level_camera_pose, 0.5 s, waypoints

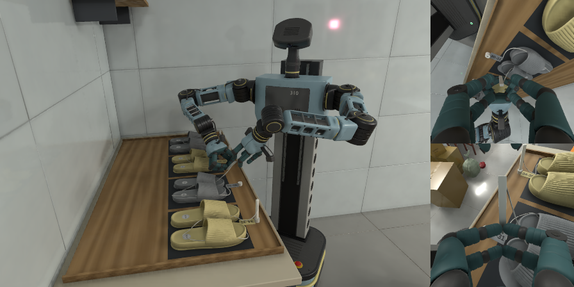R 33 518 1019, 43 72 -54, -81 4 -58, 0, tips 19 -7 109, 19 9 110, -19 6 108, -19 -6 108. L 86 431 941, -37 80 47, -78 0 -62, 26, tips 19 21 131, 19 -21 131, -19 -21 131, -19 21 131. Base. Camera 599, -1 37 93, 100 3 0
R508630505543572446419504442000t500500500i500500500m500500500r500500500 L521608485463580547422500438026t500500500i500500500m500500500r500500500 B500500500

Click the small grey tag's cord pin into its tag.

R507630504545570445422501437000t500503498i500495496m500498498r500502498 L517606492456571555422500437026
